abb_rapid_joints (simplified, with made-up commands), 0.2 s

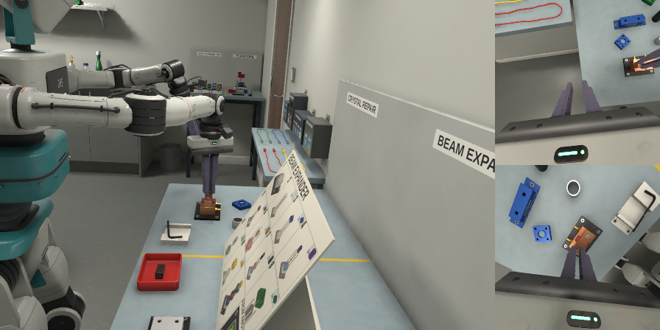R joints 88 0 -92 59 -91 87 133, 533 23 67, 0 0 -100, -96 -27 0, 9. L joints 81 56 -72 109 -105 87 43, 521 251 151, 34 -5 -94, -15 -99 0, 24. Torso joints 391. Base. Camera 390 -1026 497, 23 92 -31, 97 -22 6
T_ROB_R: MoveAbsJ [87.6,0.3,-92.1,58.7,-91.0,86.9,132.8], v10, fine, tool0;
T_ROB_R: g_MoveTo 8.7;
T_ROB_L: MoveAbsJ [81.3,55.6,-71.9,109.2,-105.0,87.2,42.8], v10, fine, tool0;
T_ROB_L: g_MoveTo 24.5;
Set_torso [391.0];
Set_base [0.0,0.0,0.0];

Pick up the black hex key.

T_ROB_R: MoveAbsJ [87.5,0.3,-92.0,58.7,-91.1,87.0,149.3], v10, fine, tool0;
T_ROB_R: g_MoveTo 0.0;
